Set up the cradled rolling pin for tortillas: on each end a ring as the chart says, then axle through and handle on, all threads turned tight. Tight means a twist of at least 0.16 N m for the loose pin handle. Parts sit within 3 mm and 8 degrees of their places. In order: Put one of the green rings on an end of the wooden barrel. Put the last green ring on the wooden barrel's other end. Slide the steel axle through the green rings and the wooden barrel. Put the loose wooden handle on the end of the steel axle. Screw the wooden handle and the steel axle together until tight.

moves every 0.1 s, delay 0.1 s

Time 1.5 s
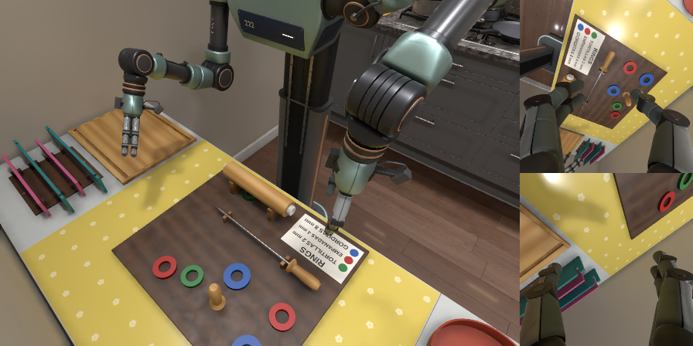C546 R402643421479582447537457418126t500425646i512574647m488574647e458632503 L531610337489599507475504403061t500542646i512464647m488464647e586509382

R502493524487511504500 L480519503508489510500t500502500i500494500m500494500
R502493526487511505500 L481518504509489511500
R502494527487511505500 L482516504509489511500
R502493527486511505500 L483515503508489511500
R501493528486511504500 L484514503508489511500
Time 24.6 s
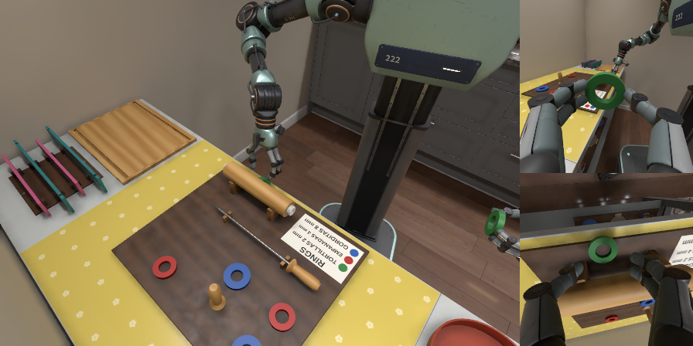C546 R500671423495596472573484433067t500458646i512541646m488541646e491590514 L625633345410500543543499590049t500533645i512466646m488466646e706620394

hold
hold
hold
hold
R501499501
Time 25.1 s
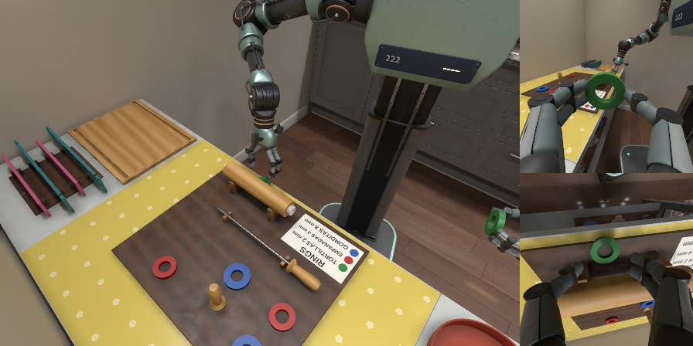C546 R499671423497596473574484434067t500458646i512541646m488541646e490589514 L625633345410500543543499590049t500533645i512466646m488466646e706620394

hold
hold
hold
R499502499504500500500
R498506497509499500500
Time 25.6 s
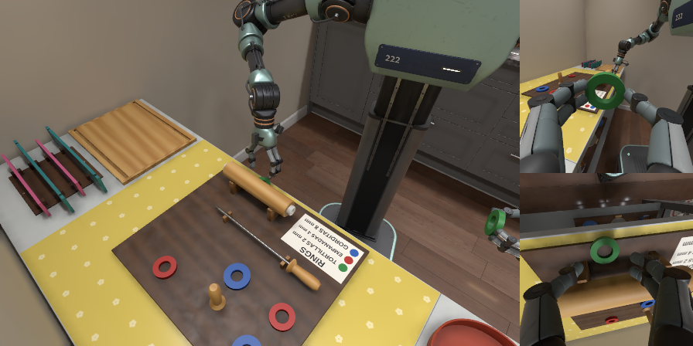C546 R499671424496596474574485434067t500458646i512541646m488541646e490589514 L625633345410500543543499590049t500533645i512466646m488466646e706620394

R499509495512499499500
R500512495514499498500
R501515495513499498500
R501518496511499499500t500502500i500498500m500498500
R501518498507499500500t500505500i500495500m500495500
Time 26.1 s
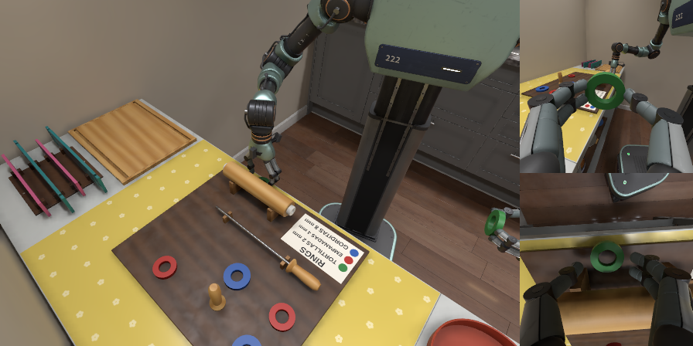C546 R499678421500600496575497434067t500458646i512541646m488541646e512622503 L625633345409500543543499591049t500533645i512466646m488466646e706620394

R500516501
R500510502t500505500i500495500m500495500
R500504502t500505500i500495500m500495500
Rt500505500i500495500m500495500
Rt500502500i500498500m500498500
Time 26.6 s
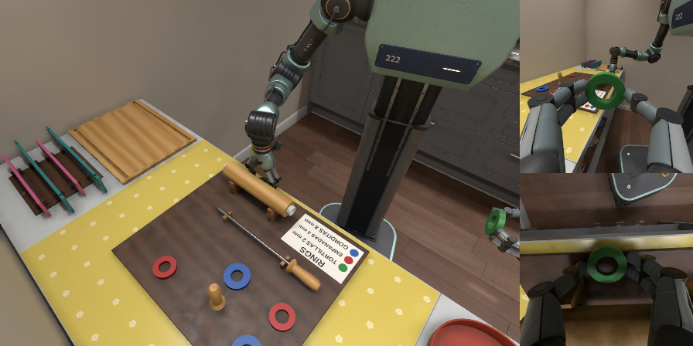C546 R499684420500600499575500434056t500464646i512536646m488536646e520629497 L626633345410500543543500590049t500533645i512466646m488466646e706620394

Rt500509498i500493499m500493499
R502500506498500501500t500515496i500488498m500488498
R508498511496498503500t500517496i500486498m500486498
R517491515491499503500
R526483516485501502500t500517496i500486498m500484497
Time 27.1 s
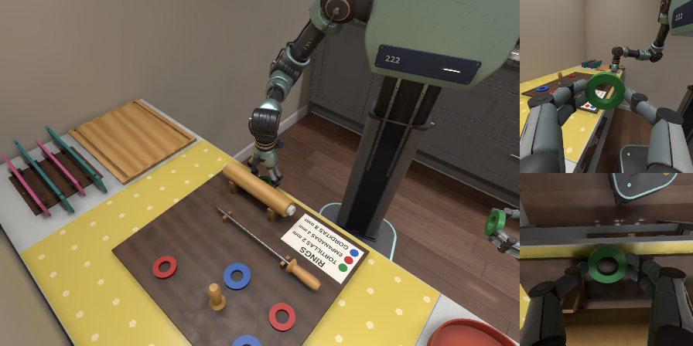C546 R501684422498600497576499435050t500467645i512534646m488534646e520627502 L625634345410500543543499590049t500533645i512466646m488466646e706620394

R528479513483502501500m500485497
R523479508486502500500
R514485504492502499500
R506494501497501499500
hold
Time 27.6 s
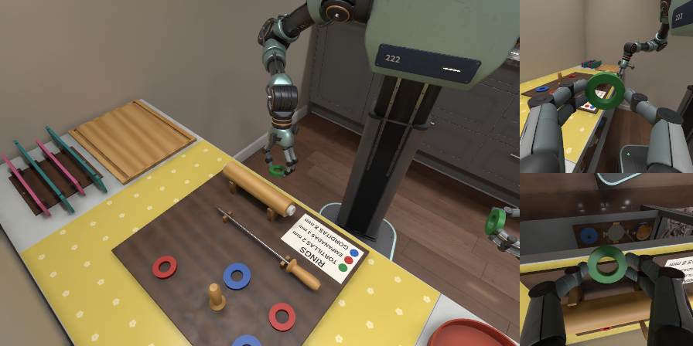C546 R512674427496596473574485435050t500467645i512533646m488534646e510606521 L625633345410500543543500590049t500533645i512466646m488466646e706620394

hold
hold
B501496498
B502487492
B503474485
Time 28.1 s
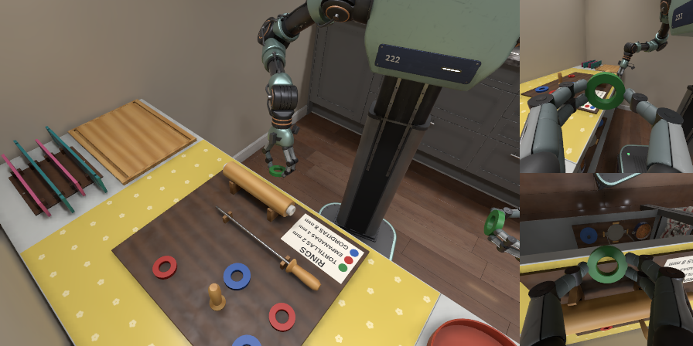C546 R512674428495596473574485434050t500467645i512533646m488534646e509606522 L625634345410500543543500590049t500533645i512466646m488466646e705620394

B505462478
B506452472
B507444467
B507439465
B508438464
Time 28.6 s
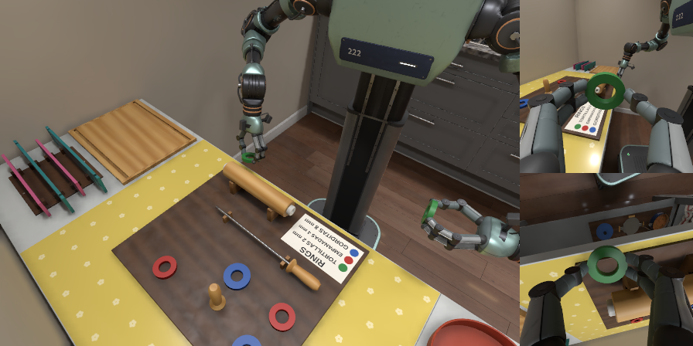C546 R485675447493596474567485427050t500467645i512533646m488534646e494605538 L589633353414500552552499586049t500533645i512466646m488466646e678620393

B507438463
B507440464
B507445467
B506452472
Lt500485497m500515496 B505460476
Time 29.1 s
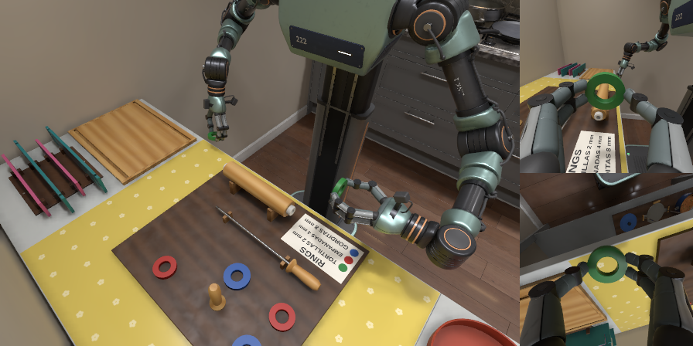C546 R453675475490596475557485419050t500467645i512533646m488534646e475606565 L543633369422500563563499578049t500533645i512466646m488466646e637620396

B504471482
B503483490
hold
hold
R503498498 Lt500483496
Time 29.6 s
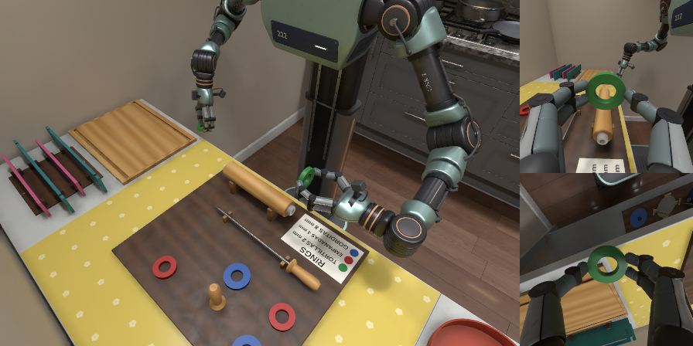C546 R443675486489596475553485417050t500467645i512533646m488534646e468606577 L529633376425500566566499575049t500534646i512467646m488467646e620620399

hold
hold
hold
hold
hold
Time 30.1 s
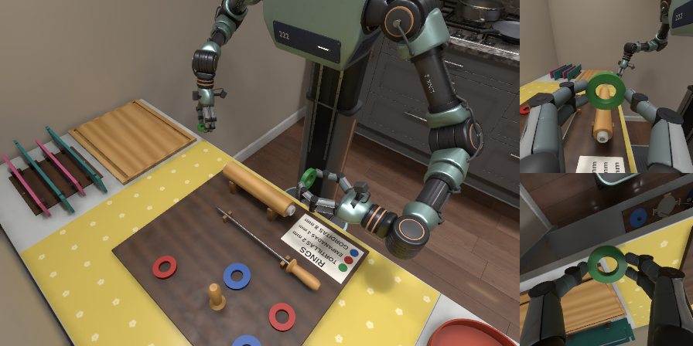C546 R444675486489596475553485417050t500467645i512533646m488534646e468606577 L529633375425500566566499575049t500534646i512467646m488467646e620620399

hold
R502499496500502496500 L501502500
R502499492500504491500 L501505501
R502499489499506487500 L500507501
R503499486499507484500 L500508500
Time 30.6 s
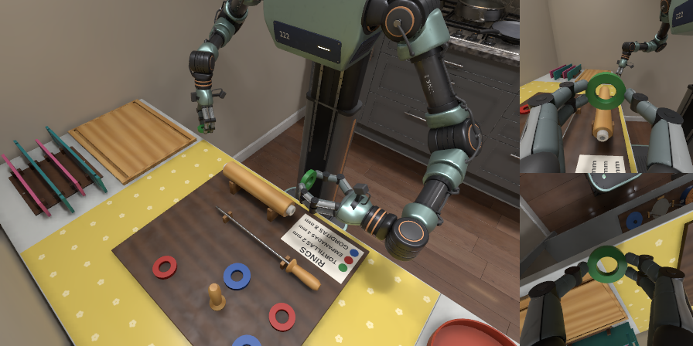C546 R445674483496597476548480414050t500467645i512533646m488534646e468609574 L530635375425500566566500575049t500534646i512467646m488467646e620621400

R504498484499507482500 L501509500
R505498484499507482500 L502511501
R505498485499507483500 L502512501
R504499485499507483500 L501513500
R504499485500507482500 L501513500
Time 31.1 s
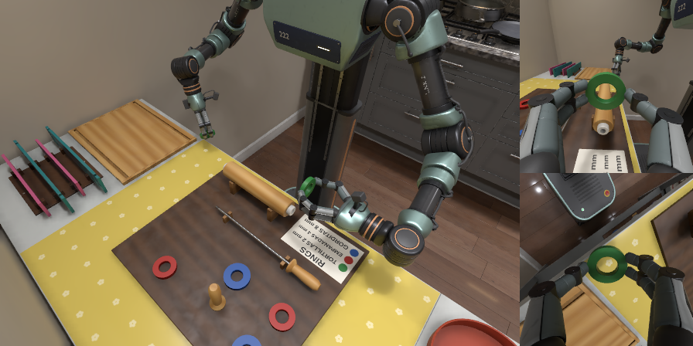C546 R448674474524593473527467410050t500467645i512533646m488534646e465618564 L530641375425500566566499575049t500534646i512467646m488467646e617623401

R504499485500507482500 L501513500
R504499485499507483500 L501513500
R505499485499507483500 L501513501
R505500485499508483500 L501513501
R504500485499508483500 L501513500
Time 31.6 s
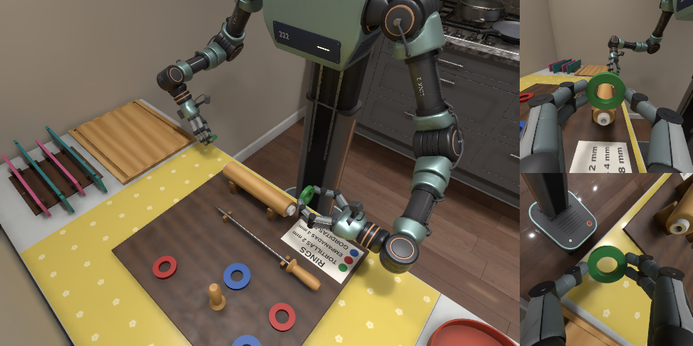C546 R450673465550580467502461408050t500467645i512533646m488534646e465626552 L530649374425500566566499575049t500534646i512467646m488467646e612626402

R504499485499507483500 L501514500
R505499485500507483500 L501514500
R505500485500507483500 L501513500
R505500485499507483500 L501513500500500501500
R505500485499508482500 L501514501
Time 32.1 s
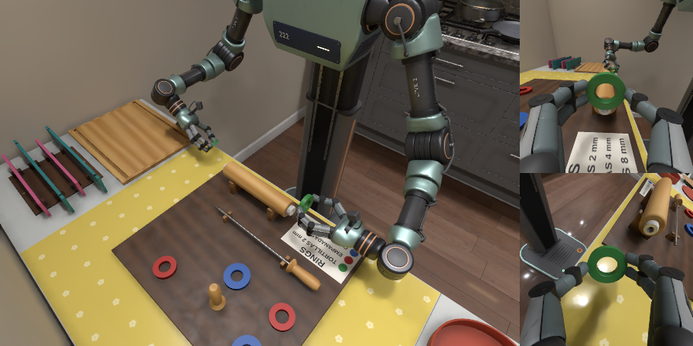C546 R453673456568560459477464410050t500467645i512533646m488534646e466631541 L530657374425500566566500575049t500534646i512467646m488467646e608628402

R505500485499508482500 L501513501
R505500485499507483500 L501513500
R506500485499507483500 L501513500
R506500485499508483500 L501513500
R505500486500508483500 L501512500
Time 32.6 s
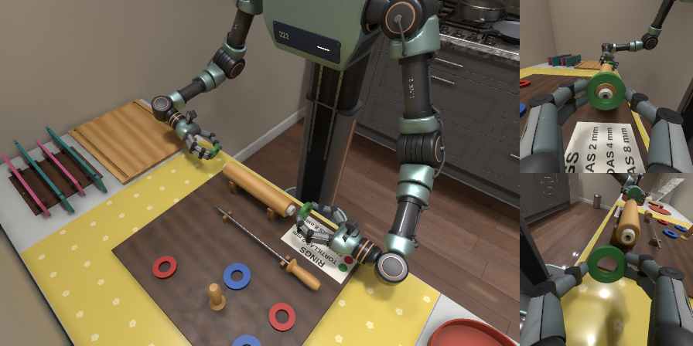C546 R456673447578534448454475415050t500467645i512533646m488534646e467634532 L531665374425499566566500575049t500534646i512467646m488467646e602629401

R505500485500507483500 L501511501
R506500485499507483500 L501510501
R506500485499508483500 L501508501
R506500486500507484500 L501506500
R504499490500505488500 L501505501
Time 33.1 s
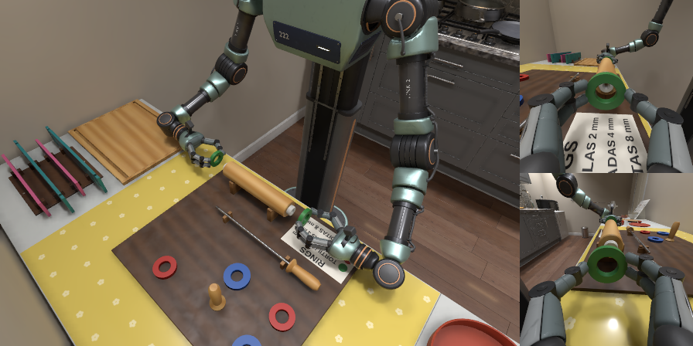C546 R459673438577508436437493423050t500467645i512533646m488534646e470636524 L531671373425499566566500575049t500534646i512467646m488467646e597629399

R503499494499504492500 L500504501500501500500
R502499498499502496500
hold
hold
R508499495 L495500508
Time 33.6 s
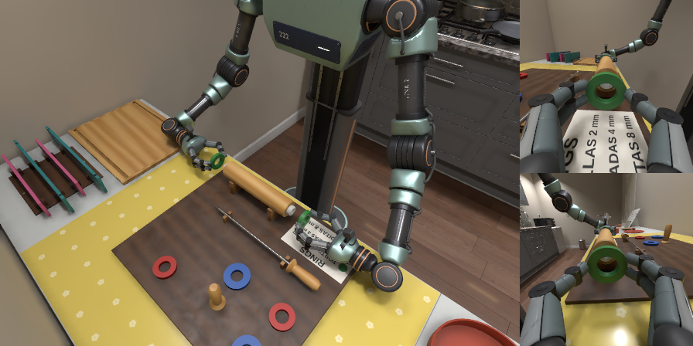C546 R460672435574500433433500426050t500467645i512533646m488534646e471637521 L531672373426499567567500574049t500534646i512467646m488467646e595629398

R515499490 L488500514499499500500
R516499489 L486499515
R513499491 L489499512
R509500493 L492499509
R507500494 L493499508
